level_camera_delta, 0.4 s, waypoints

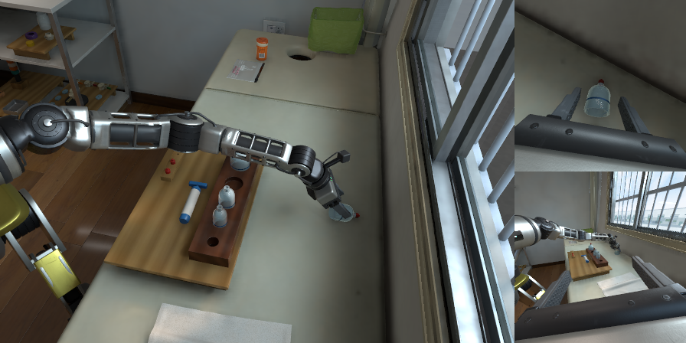R -350 529 151, 56 7 83, 81 -25 -53, 110. L 269 794 711, 64 77 6, 10 0 -100, 68. Base. Camera 1510, 3 69 72, 100 -5 0

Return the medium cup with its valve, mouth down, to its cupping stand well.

R500500500 L513541500500500500500 B500500500
